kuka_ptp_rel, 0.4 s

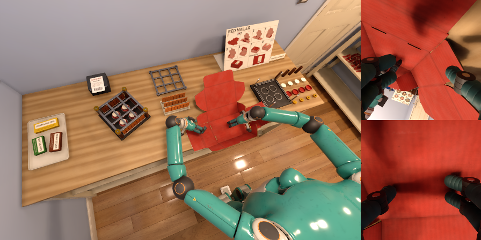R joints 72 32 -60 87 61 -88 -26, 516 -52 20, 18 2 -98, -2 100 2, 58, tips 0 -39 145, 12 36 146, -12 37 146. L joints 58 49 -35 62 109 -82 -144, 557 199 78, -1 -74 -67, 92 26 -29, 59, tips 0 39 145, 12 -37 147, -12 -38 147. Torso joints 482. Base. Camera 274 500 974, 35 -21 -91, -34 -94 8

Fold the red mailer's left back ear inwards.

R: PTP_REL {A1 0.00, A2 -0.01, A3 -0.03, A4 0.11, A5 -0.04, A6 -0.06, A7 0.11}
R: GRIP(62.3)
R: SET_thumb({thumb_x 0.0, thumb_y -1.1, thumb_z -0.1})
R: SET_index({index_x 0.0, index_y 2.5, index_z 1.2})
L: PTP_REL {A1 7.07, A2 -8.94, A3 -1.78, A4 -22.62, A5 -1.99, A6 -3.12, A7 -11.87}
